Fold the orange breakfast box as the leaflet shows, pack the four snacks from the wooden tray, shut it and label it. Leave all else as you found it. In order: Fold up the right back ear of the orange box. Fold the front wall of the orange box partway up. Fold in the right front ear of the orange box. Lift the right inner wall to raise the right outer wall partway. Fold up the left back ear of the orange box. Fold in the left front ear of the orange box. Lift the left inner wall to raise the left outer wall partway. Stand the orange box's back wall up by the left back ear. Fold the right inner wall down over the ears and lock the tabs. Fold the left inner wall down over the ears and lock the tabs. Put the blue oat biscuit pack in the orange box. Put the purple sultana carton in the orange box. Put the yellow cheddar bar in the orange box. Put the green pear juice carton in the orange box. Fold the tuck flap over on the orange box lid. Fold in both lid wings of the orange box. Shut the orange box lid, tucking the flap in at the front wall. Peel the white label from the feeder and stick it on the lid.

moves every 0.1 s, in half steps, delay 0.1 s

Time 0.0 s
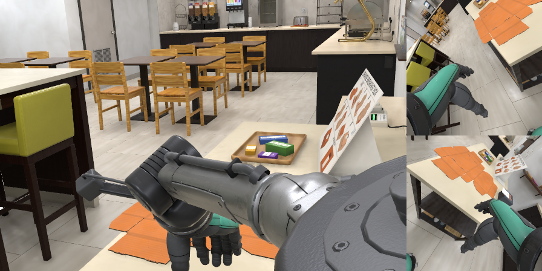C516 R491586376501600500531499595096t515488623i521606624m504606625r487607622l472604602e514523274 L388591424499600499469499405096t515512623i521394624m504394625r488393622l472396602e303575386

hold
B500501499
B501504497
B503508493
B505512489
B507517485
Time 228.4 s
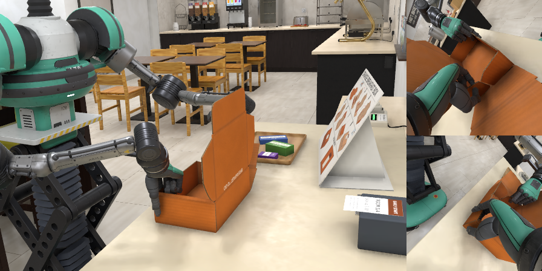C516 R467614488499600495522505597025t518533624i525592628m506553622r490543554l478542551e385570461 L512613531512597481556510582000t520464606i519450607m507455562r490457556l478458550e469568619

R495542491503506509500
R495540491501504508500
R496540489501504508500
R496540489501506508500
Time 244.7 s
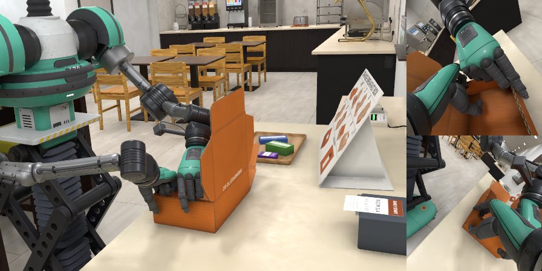C516 R465611486507598519523480595027t516538623i524599626m507559625r490543555l479541554e380572462 L484610482500599488519512597039t515491615i515416616m506457572r490460566l478460559e463570588

Rt500504499i499499500m500497499 Lm500499510
Rt501513495i499494501m499493496
Rt502523490i499488502m499488494r500499504l500500499
Rt503526488i499488502m499486493r499499502l500500498
Rr499500501
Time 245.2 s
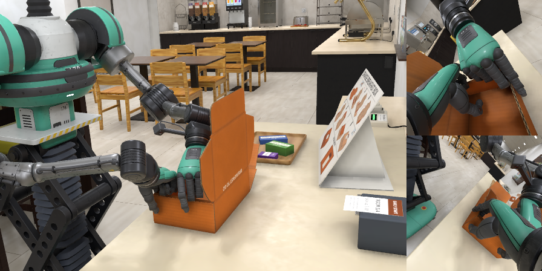C516 R465611486507598519522480595019t516540623i524590628m506558625r490543555l478541554e380572462 L484610482500599488519512597039t515491615i515416616m507458574r490460566l478460559e463570588

Rl500501498
Ri498496500 Lm499498508
hold
hold
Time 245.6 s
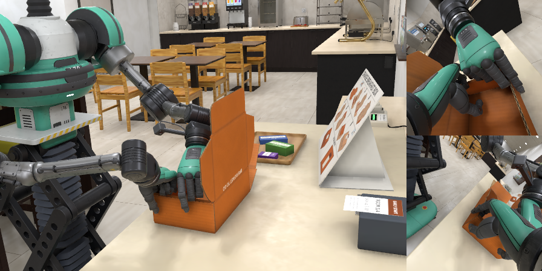C516 R465611486506598519522481596017t516540623i524587629m506557624r490543555l478541552e380572462 L484610482500599487519512597039t515491615i515416616m506458574r490460566l478460559e463570588

hold
Lm500498507
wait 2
R494542497t501518492i499502499m499491496r500500501l500500499 L508538501m500497507
R494538497t501513495i499505499m499494497 L508534501
R496534497t500509497i499508499m500496498 L508530499
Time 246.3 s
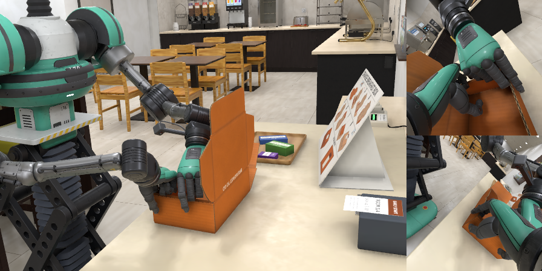C516 R465611486506598518522481596018t516539623i525587629m506557625r490544555l477541551e380572462 L484610482499599488519512597039t515491615i515416616m507457574r490460566l478460559e463570588

R496528497t500507497i499508498m500497498 L508526499m499498506
R496524497t500505498i499508498 L506522499
R498518498t500504499i499507498m500497499 L506518499
R498514498t500503499i499507498m500498499l501500500 L506514499
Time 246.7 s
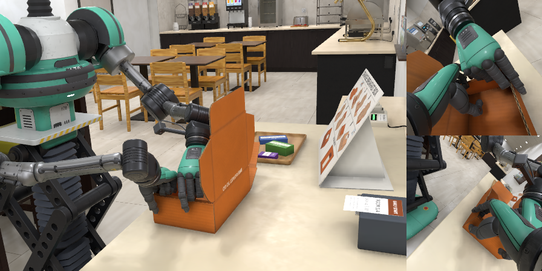C516 R465611486504598519522481596022t515538623i524591628m506558625r490544555l477541551e380572462 L484609482499599489519511598039t515491615i515416616m506457575r490460566l478460559e463570588

R500510500t500502499r500499502l501500501 L504510499m500499504
R500506500i500507498m500498499r500499503 L504508499
R502504500l501499502 L504506499
Rt500502500m500499500r500499503 L502506498
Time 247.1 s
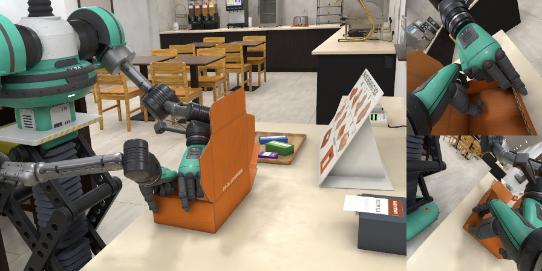C516 R465611486503598519523481595024t515538623i524594628m506559625r490543556l478541552e380572462 L485609482499600490519510598039t515491615i515416616m506457577r490460566l478460559e464570587

R500504498t500501500i500504499r500499503 Lm501499502
R500504500m500498499l501500501
Lm500499501
Rr500500502l500500501
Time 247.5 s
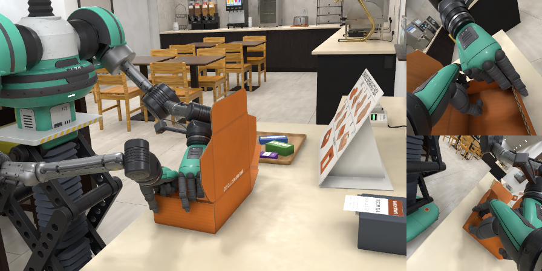C516 R465611486502598520523481595024t515538623i524595627m506559625r490542558l479540554e381572462 L485609482498600491519510598039t515491615i515416616m507456577r490460566l478460559e464569587

L502506500m500499500
hold
Lm500500499
Rt500501500i500499500m499499500
Rt499501500i499499500
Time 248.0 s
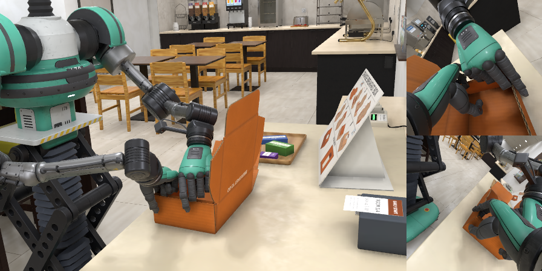C516 R465611486502598520523480595024t515538623i524595627m506559625r490542559l478540554e381572462 L485609482498600491519509598040t515491615i515416616m506456575r490460566l478460559e464569587

hold
Rt499501500i499503499 Lm500501500
hold
Lm500501499
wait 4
R498508500 L500508502
R498512500 L500510502
R498516500 L502514502
